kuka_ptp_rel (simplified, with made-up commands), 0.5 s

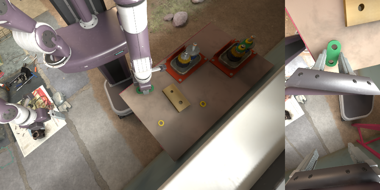R joints 38 11 39 114 0 16 -38, 284 -363 861, 0 0 -100, 0 100 0, 94. L joints -15 8 44 113 2 14 -90, 326 113 857, 1 -1 -100, 97 -23 1, 38. Torso joints 684. Base. Camera 567 42 1453, -34 7 -94, 42 91 -8

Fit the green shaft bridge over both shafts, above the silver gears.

R: PTP_REL {A1 0.02, A2 0.05, A3 -0.01, A4 -0.05, A5 0.03, A6 0.03, A7 -0.05}
L: PTP_REL {A1 19.34, A2 -11.40, A3 -4.68, A4 8.86, A5 0.28, A6 7.34, A7 -9.93}
L: GRIP(0.3)
